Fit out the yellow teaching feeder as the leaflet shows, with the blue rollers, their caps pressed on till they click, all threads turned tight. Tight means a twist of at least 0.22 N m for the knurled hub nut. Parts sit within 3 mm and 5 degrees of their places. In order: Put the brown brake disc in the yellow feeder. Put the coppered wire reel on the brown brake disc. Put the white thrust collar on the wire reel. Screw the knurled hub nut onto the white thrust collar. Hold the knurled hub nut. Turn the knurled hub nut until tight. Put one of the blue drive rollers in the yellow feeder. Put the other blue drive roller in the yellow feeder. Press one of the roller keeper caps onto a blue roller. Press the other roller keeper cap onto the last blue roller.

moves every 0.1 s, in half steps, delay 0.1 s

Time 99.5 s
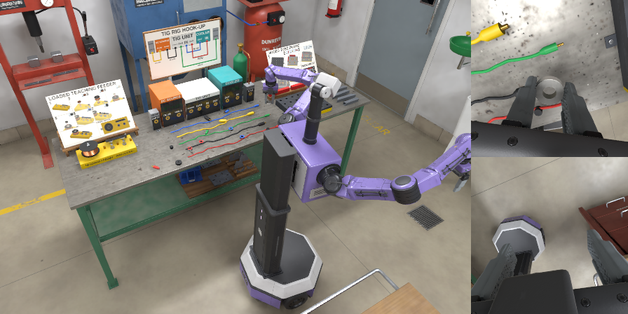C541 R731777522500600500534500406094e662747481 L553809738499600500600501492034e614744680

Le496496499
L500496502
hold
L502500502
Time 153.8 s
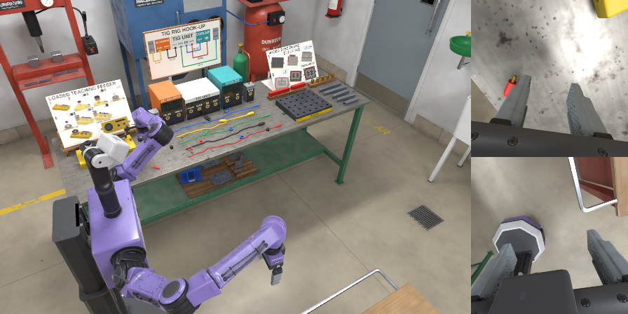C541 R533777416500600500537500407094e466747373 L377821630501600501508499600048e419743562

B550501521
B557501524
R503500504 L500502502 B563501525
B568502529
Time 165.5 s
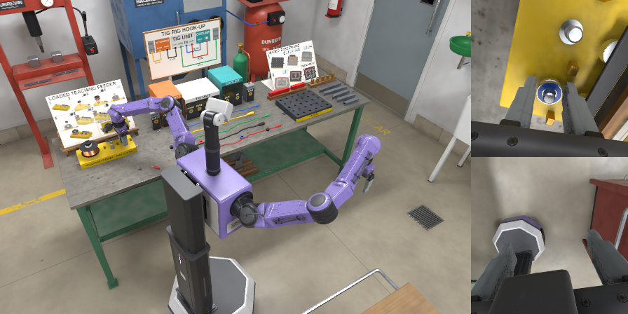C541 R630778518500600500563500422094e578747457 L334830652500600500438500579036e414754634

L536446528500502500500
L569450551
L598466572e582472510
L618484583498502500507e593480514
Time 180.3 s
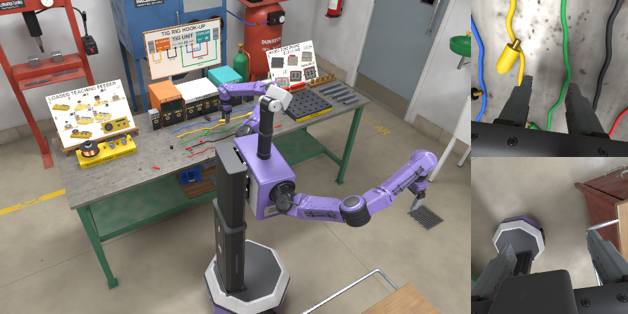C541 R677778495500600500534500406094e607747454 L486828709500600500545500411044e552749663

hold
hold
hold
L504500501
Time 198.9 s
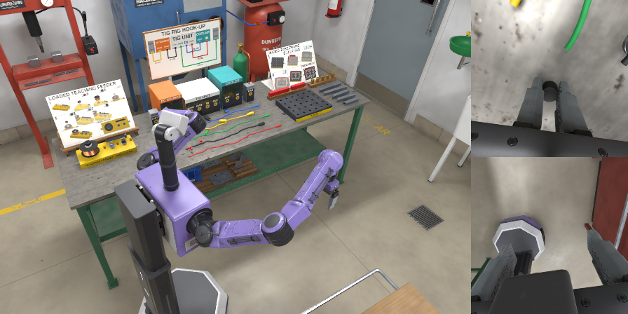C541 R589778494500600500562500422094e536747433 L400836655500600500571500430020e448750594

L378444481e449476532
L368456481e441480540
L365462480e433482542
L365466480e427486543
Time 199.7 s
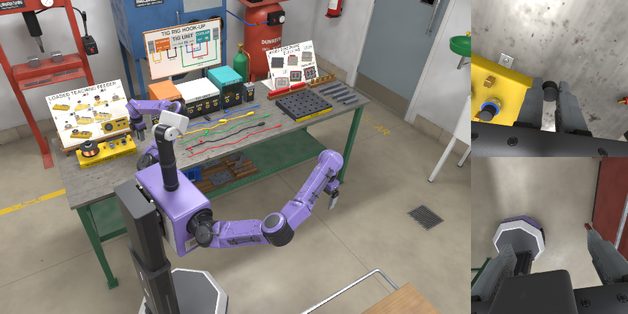C541 R589777494500600500562500422094e536747433 L356820649501600500571499430020e423744608

L364476480e400500528
L365478480e396504523
L372480481e398506518
L395486484
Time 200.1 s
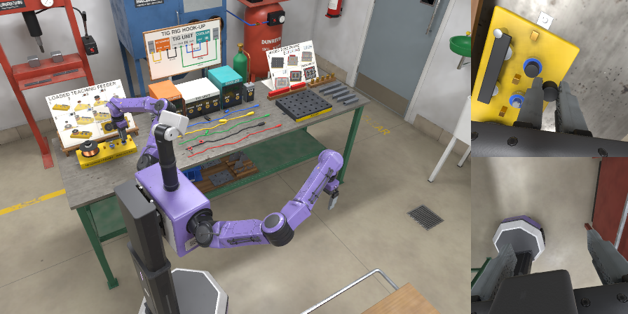C541 R589777494500600500562500422094e536747433 L332816645501600499571499430020e405745613

L424492489
L460496494
hold
hold
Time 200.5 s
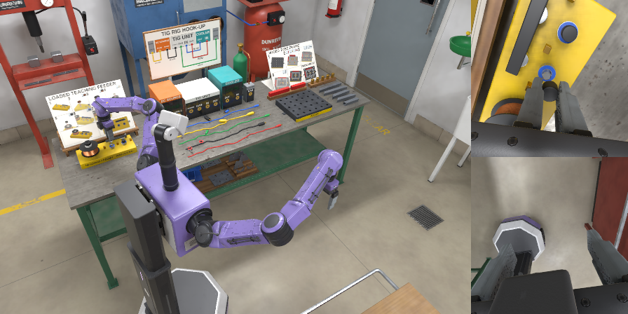C541 R588777494500600500562500422094e536747433 L319815643501600499571499430020e396746613

hold
hold
L498514502
L498528502
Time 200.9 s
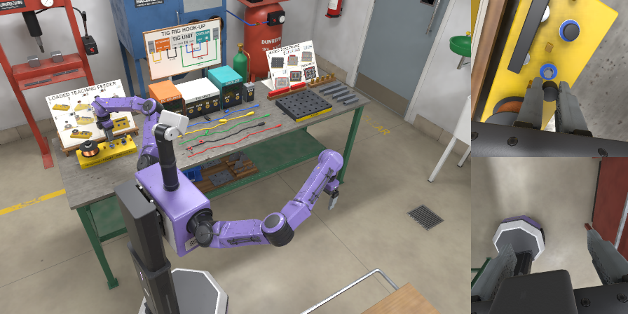C541 R588777494500600500562500422094e536747433 L320815643500600500571500430020e397746613

L498546502
L498554502502500502500
L500548500
L500538500e502518510
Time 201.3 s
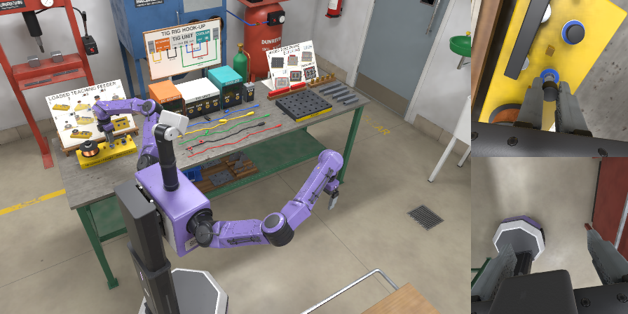C541 R588777494500600500562500422094e536747433 L319822643500600500571500430020e396748615

L500526498500500500500
L500522500
hold
hold
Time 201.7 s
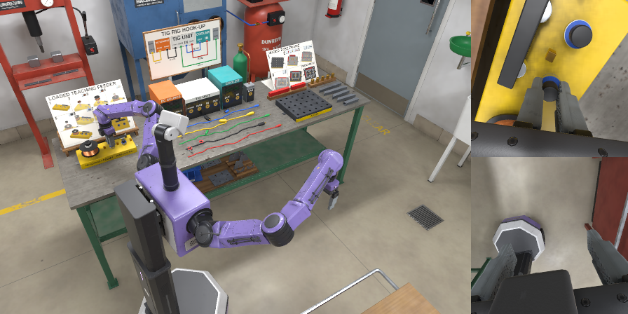C541 R589777494500600500562500422094e536747433 L319827643500600500571500430020e396750616

hold
hold
L500508500
L500514500
L500518500
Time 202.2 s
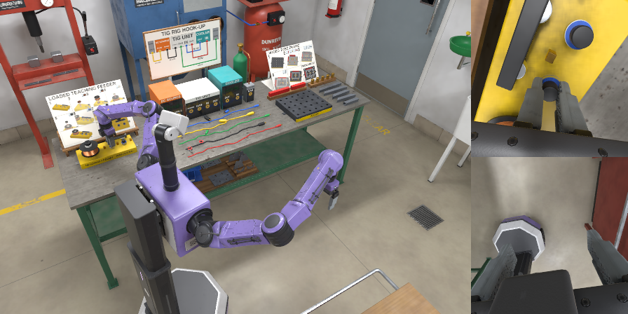C541 R589778494500600500562500422094e536747433 L319827643500600501571501430020e396751616

L500520500
L498520502
hold
L498512502
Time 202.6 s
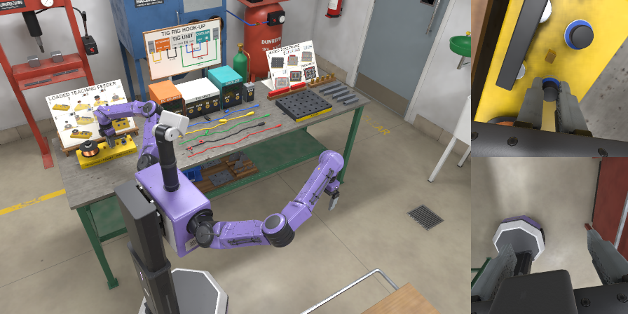C541 R589778493500600500562500422094e536747433 L319828643499600501571501430020e395751616

L498506500
L498498500
L498494500
L498492502
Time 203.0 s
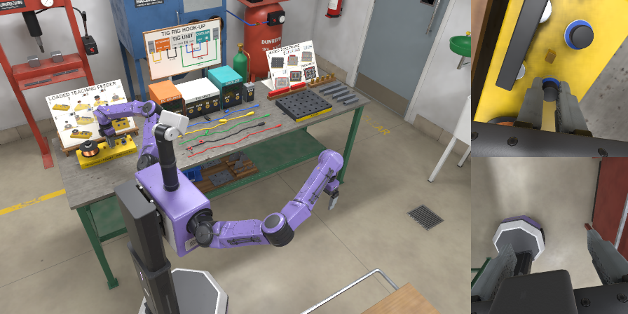C541 R589778494500600500562500422094e536747433 L319828643500600500571500430020e395750616

hold
hold
L498496502
L498500502500500502514
hold
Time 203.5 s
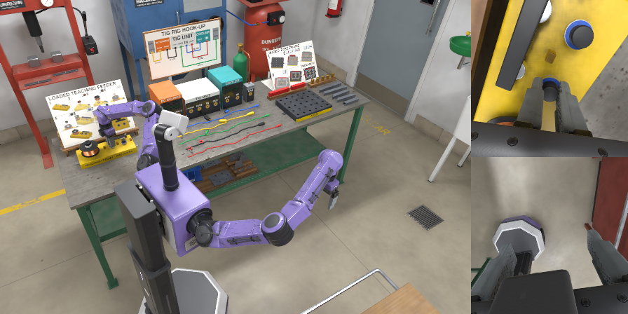C541 R589777494500600500562500422094e536747433 L319827643500600500571500430034e395750616

L500502500500500500500
hold
L500496500
L500478498
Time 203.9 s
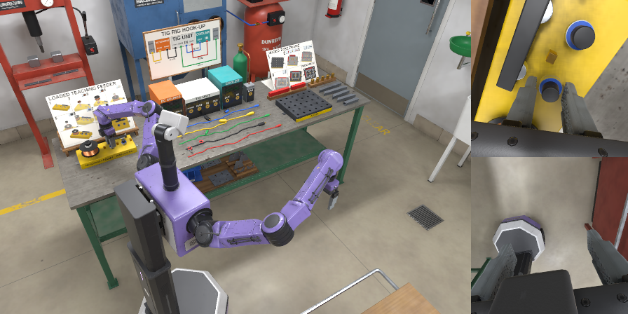C541 R588777494500600500562500422094e536747433 L319828643500600500571500430034e395750616

L503456495
L522432475e536470485
L543420451e560460476
L563416428e583454467
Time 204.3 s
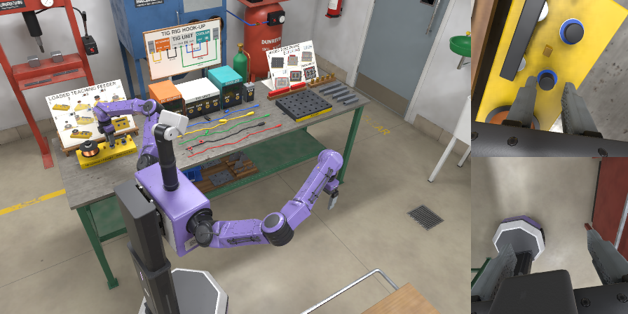C541 R588777494500600500562500422094e536747433 L322818640500600500571500430034e400746613

L573420416500500500518e590454460
L576424411e591458455
L575432414498500498534e586466452
L561448429498500498500e569476458
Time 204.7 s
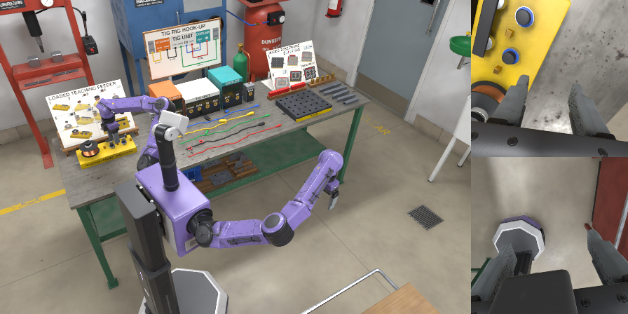C541 R589777494500600500562500422094e536747433 L335804626499600501571501430070e416738606

L545464448e549484468
L525482471e525492483
hold
hold
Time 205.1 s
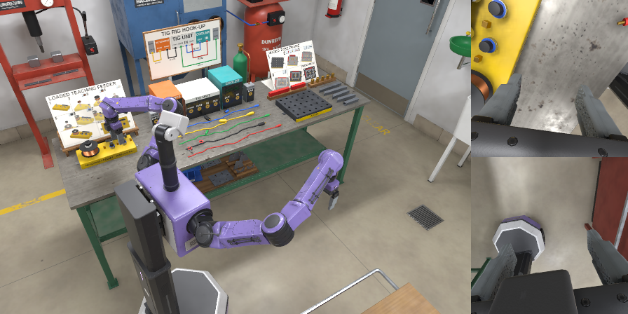C541 R589777494500600500562500422094e536747433 L341800619499600501571501430070e423736602

hold
L500500500
hold
hold
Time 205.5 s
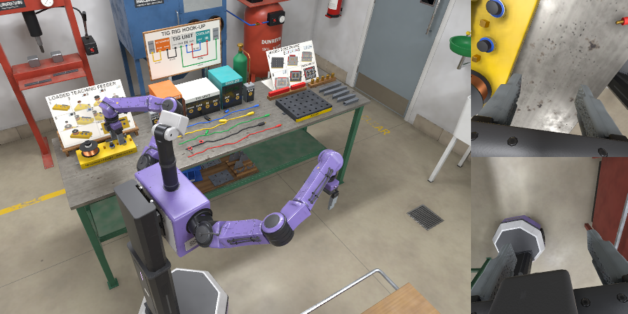C541 R589777494500600500562500422094e536747433 L341800619500600500571500430070e423736602

hold
hold
hold
hold
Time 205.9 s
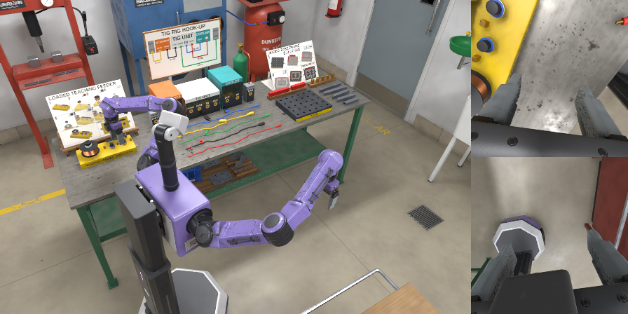C541 R588777494500600500562500422094e536747433 L341800619500600500571500430070e423736602

hold
hold
hold
hold
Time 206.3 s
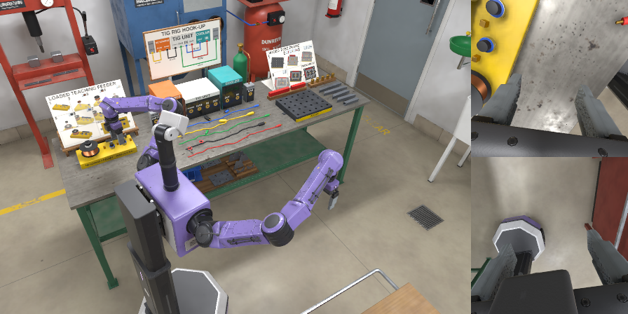C541 R589777494500600500562500422094e536747433 L341800619500600500571500430070e423736602

done
